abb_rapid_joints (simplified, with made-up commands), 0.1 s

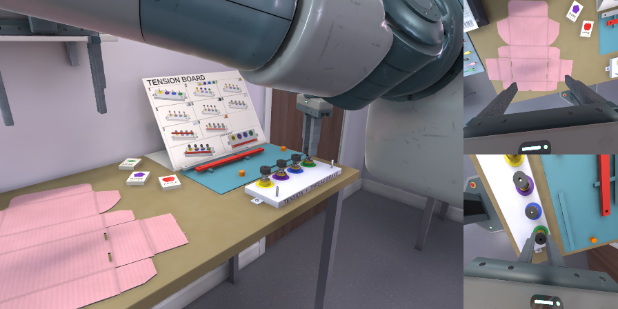R joints 86 44 -96 130 -98 85 -164, 458 -183 64, 0 0 -100, 94 -34 0, 27. L joints 138 74 -123 113 106 -98 36, 471 473 271, 0 0 -100, 0 -100 0, 128. Torso joints 670. Base. Camera -106 539 380, 75 -56 -35, -60 -80 0
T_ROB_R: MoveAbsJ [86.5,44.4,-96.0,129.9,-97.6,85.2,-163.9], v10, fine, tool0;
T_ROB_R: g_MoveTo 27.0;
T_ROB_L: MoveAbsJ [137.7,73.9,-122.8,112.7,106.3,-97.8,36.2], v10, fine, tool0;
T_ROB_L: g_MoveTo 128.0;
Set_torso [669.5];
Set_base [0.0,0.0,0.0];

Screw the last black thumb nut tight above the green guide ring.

T_ROB_R: MoveAbsJ [85.0,44.5,-94.1,129.9,-97.7,86.5,-132.6], v80, fine, tool0;
T_ROB_R: g_MoveTo 0.4;
